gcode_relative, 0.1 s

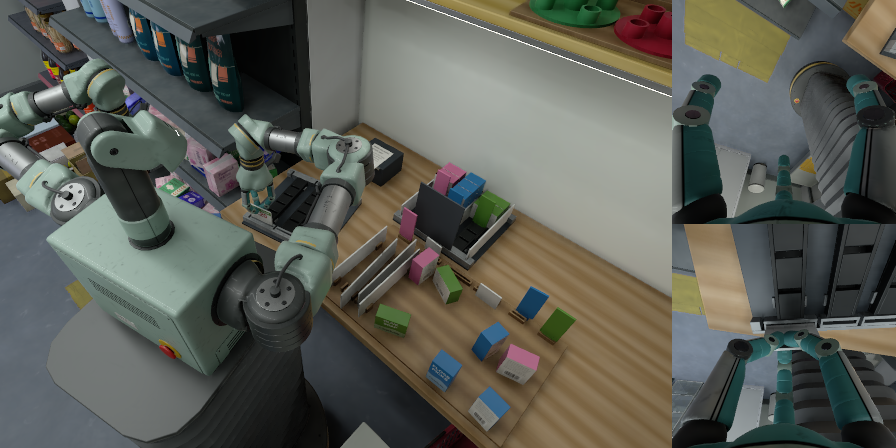R 397 132 78, -5 0 -100, -56 -83 3, 1, tips 0 -7 146, 7 3 146, -9 6 147. L 273 401 205, 0 0 -100, 68 -74 0, 142, tips 0 82 147, 71 -41 147, -71 -41 147. Base. Camera -200 -450 929, 57 32 -75, 50 -87 1

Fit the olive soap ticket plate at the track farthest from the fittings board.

T1 G91 G1 X-0.1 Y0.1 Z-1.9 A0.0 B0.0 C0.0 S0.4
T1 M100 (thumb) -1.0 -0.4 0.7
